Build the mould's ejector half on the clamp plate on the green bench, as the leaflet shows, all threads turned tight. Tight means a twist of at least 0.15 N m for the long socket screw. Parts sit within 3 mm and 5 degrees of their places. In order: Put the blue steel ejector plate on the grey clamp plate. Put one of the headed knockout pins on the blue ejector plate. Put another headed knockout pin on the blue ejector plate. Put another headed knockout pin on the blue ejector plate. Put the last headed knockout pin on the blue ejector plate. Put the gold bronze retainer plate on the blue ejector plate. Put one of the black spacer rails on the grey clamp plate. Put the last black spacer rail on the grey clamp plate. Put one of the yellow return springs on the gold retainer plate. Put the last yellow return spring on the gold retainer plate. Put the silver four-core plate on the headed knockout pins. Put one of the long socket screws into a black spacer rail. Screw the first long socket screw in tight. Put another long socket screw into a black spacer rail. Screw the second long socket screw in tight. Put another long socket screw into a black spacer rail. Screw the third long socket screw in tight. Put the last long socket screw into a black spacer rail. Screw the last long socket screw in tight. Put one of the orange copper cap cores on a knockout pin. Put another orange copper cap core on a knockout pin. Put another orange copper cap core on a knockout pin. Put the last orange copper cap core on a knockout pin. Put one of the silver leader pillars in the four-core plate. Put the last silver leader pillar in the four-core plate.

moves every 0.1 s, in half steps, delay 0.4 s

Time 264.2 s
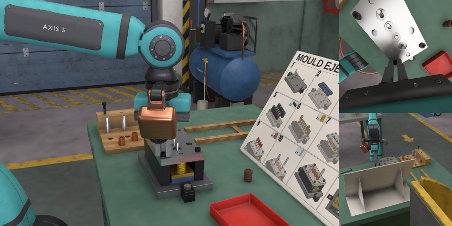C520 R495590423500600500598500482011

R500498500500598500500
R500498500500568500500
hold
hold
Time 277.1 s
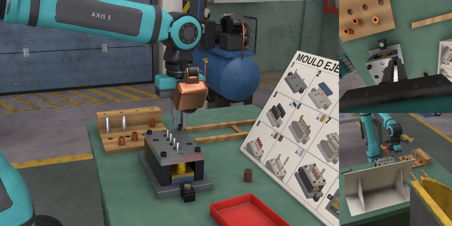C520 R505588459500600500596500529010

R498502500500630500500
R497502499500624500500
R497502499500588500500
hold
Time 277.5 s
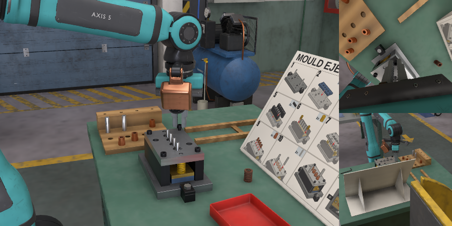C520 R505588459500600500598500479010

hold
hold
hold
R498498499
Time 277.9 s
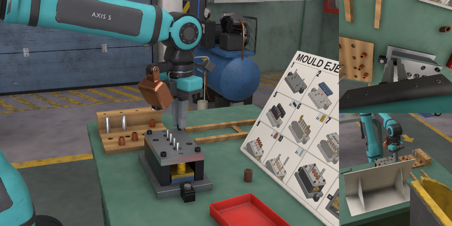C520 R505588459500600500567500426010

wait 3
R497500500500454500510
R497502500500408500500
R497502500500374500500
R497500500500366500500
R497498499500364500500
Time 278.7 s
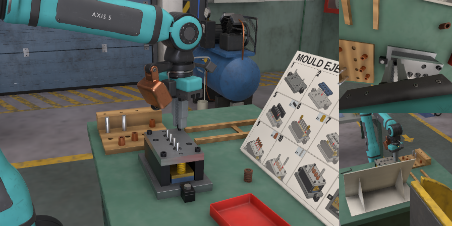C520 R505588459500600500563500422010

R498496499500364500500
R498496500500364500500
R498498500500364500500
R498498499500364500500
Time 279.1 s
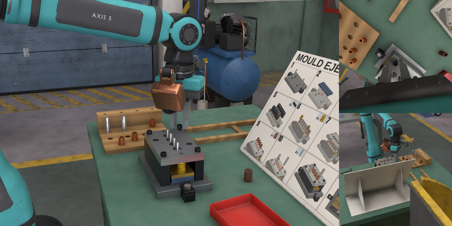C520 R505589459500600500594500465020

R498498499501364498500
R499498499501364499500
R497498499502364499500
R497498499500364500500
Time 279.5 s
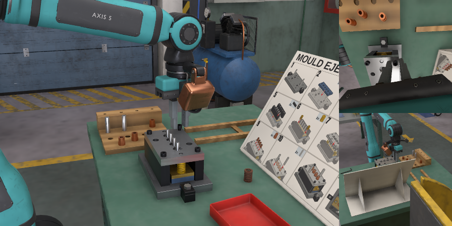C520 R505589459500600500584500555020

R498498500500364500500
R498498500500364500500
R498498499500366500500
R498498499500366500500
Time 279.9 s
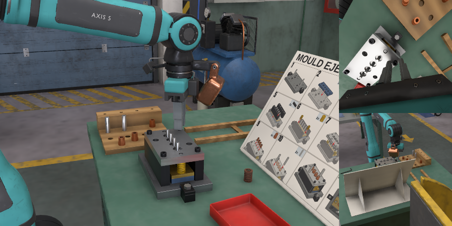C520 R505589459500600500515500599020

R498496499500364500500
R499498498500364500500
R499498498500364500500
R498498499501364502500
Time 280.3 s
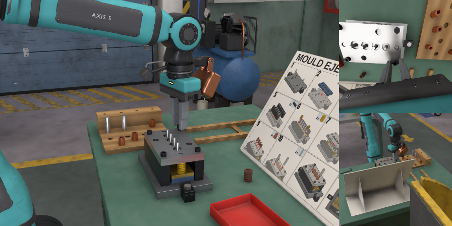C520 R505589459500600500445500584020

R498496500500364502500
R498498500500364500500
R498498499500364500500
R498498499500364500500
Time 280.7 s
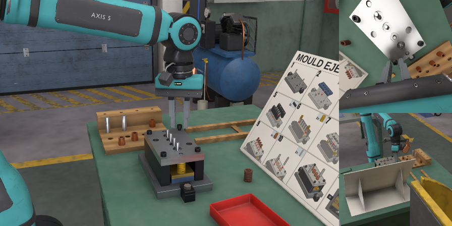C520 R505589459501600500401501516020

R500498500500364500500
R498498501500364500500
R497498499500380500500
R498498498500458500500
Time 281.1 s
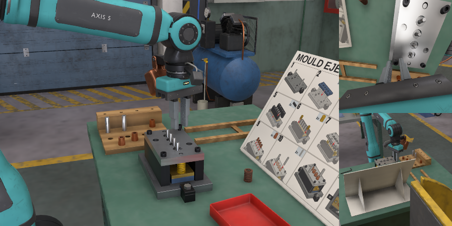C520 R505589459500600500422500438020

R498498500500546500479
R498498500500610500500
R498498500500632500500
R498498500500636500500
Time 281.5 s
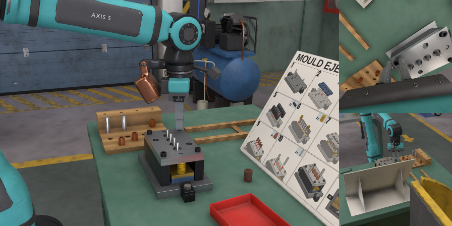C520 R505589459500600500493500400020

R498498501500636500500
R498498501500636500500
R499498501500638500500
R499498502501638498500
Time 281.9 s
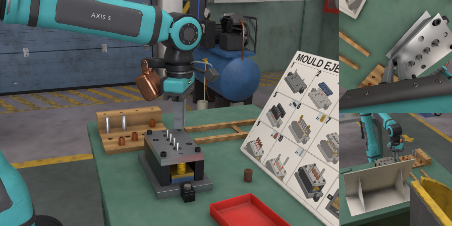C520 R505589459500600500460500408012

R497498501501636498500
R498498502500636498500
R498498502502636498500
R499498503502636499500
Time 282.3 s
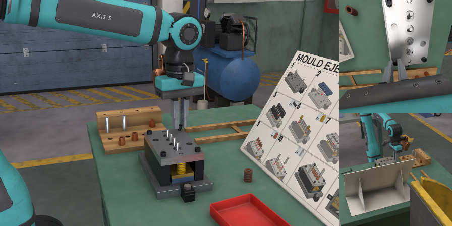C520 R505589459500600500405500468012

R498498501502636499500
R498498501500636500500
R499498502500636500500
R499498502500636500500
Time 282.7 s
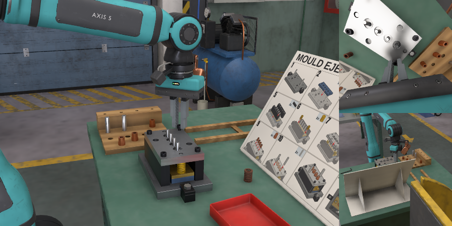C520 R505589459500600500408500540012

R500498502500636498500
R498498502500638498500
R498498502500638498500
R498498501500636500500
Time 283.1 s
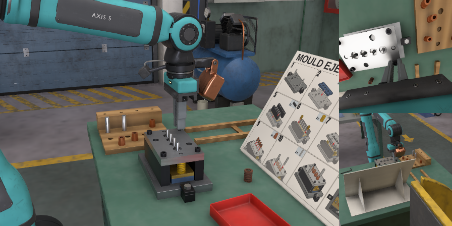C520 R505589459500600500478500598012

R498498501500636500500
R499498501500636500500
R499498502500636500500
R499498502500636500500
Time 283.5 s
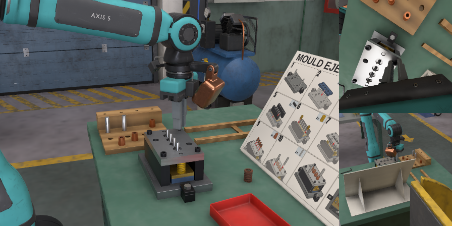C520 R505589459500600500549500587012

R498498502502636500500
R498498500502636500500
R498498501502628499500
R498498501500590500500
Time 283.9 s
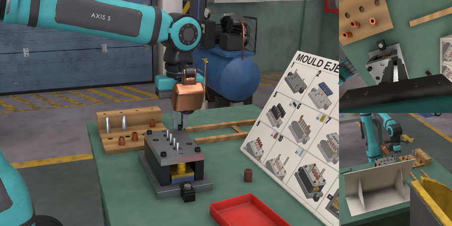C520 R505589459500600500599500512012

R498498501500546500500
hold
hold
hold
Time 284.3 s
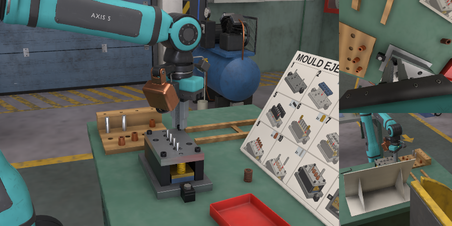C520 R505589459500600500582500443012

R499498502500452500510
R499498502500406500509
R499498502502372501500
R497498500500364500500
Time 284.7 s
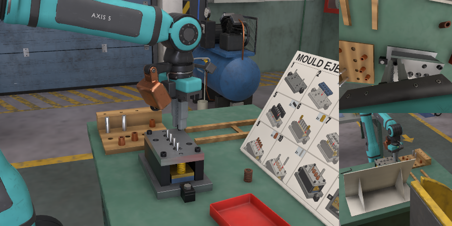C520 R505589459500600500561500421012

R497498499500364500500
R498498499500364500500
R498498498500364500500
R498498500500362500500
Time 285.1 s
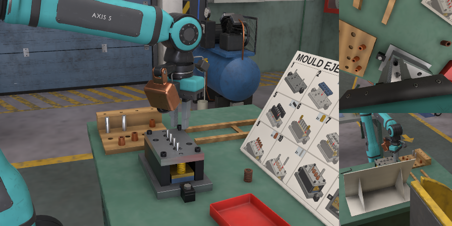C520 R505589459500600500589500455021

R498498499501362498500
R498498499501364498500
R499498499500364500500
R497498499500364500500
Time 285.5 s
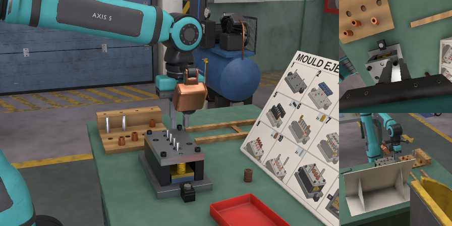C520 R505589459500600500597500526021

R498498501500364500500
R498498498502364500500
R498498498500364500500
R498498499500364500500
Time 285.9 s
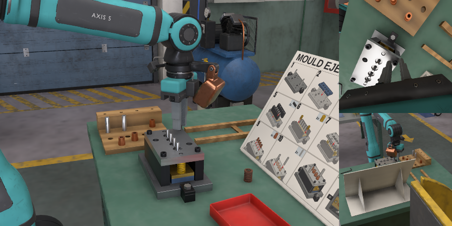C520 R505589459500600500536500593021

R498498499500364500500
R498498499500364500500
R499498498500364500500
R498498501500364500500
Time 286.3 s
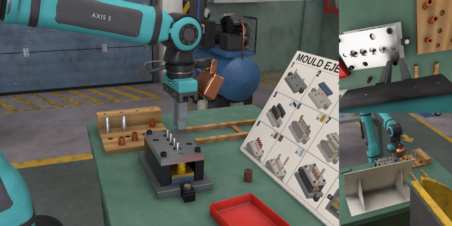C520 R505589459500600500464500593021

R498498501501364502500
R498498500500364502500
R498498500500364500500
R498498499500364500500
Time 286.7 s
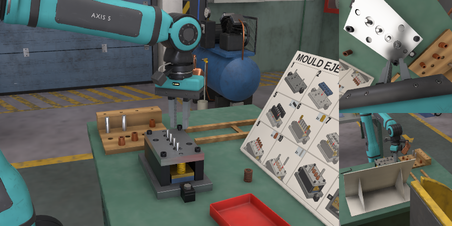C520 R505589459500600500407500536021

R498498499500364500500
R499498499500364500500
R499498498500364500500
R497498499500378500500
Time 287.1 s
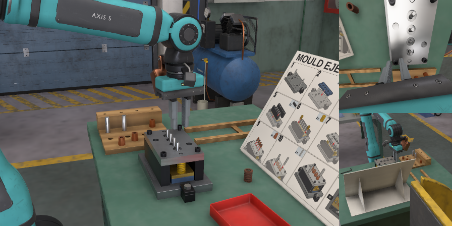C520 R505589459500600500416500446021

R498498500500456500500
R498498500500544500479
R498498500500610500500
R498498500500632500500
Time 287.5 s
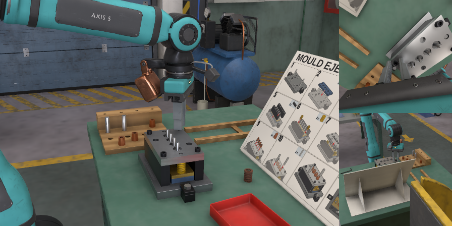C520 R505589459500600500473500404021

R498498500500638500500
R498498501500638500500
R498498501500636500500
R499498501500636500500
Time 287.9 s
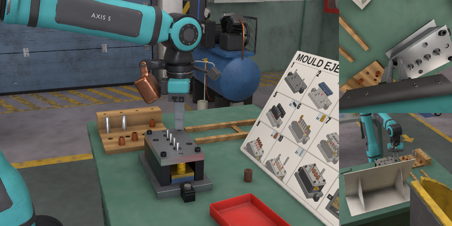C520 R505589459500600500481500402012

R499498502501636498500
R497498501501636498500
R498498502502636498500
R498498502502636498500
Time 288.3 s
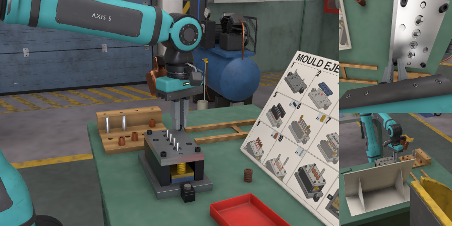C520 R505589459500600500414500449012

R499498502501636498500
R498498501500636500500
R498498501500636500500
R499498502500638500500
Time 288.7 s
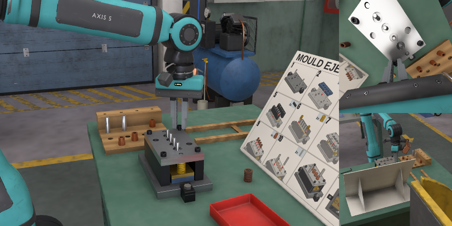C520 R505589459500600500404500529012

R499498502501638498500
R500498502500636498500
R498498502500636500500
R498498502500636500500
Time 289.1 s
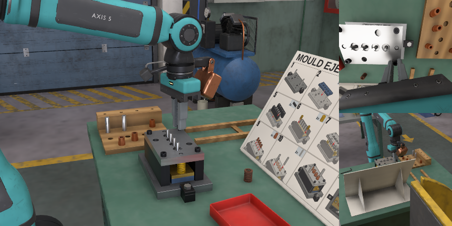C520 R505589459500600500457500590012

R498498501500636500500
R498498501500636500500
R499498501500636500500
R499498502500636500500
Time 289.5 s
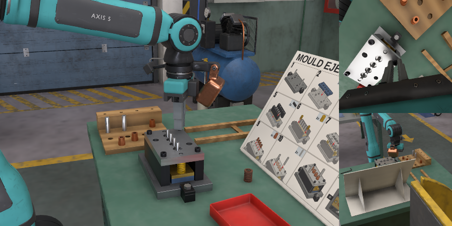C520 R505589459500600500529500596012

R497498501500636500500
R498498502500636500500
R498498500500636500500
R498498501500628500500
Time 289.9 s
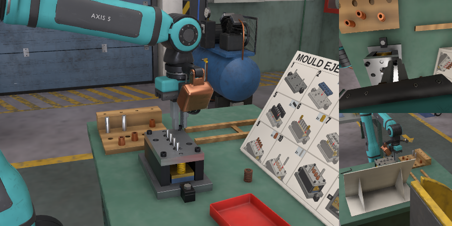C520 R505589459500600500594500533012

R498498501500590500500
R498498501500546500500
hold
hold
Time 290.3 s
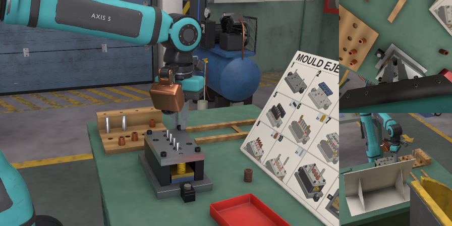C520 R505589459500600500588500453012

hold
R499498502502452501510
R499498502502406501509
R499498501500372500500
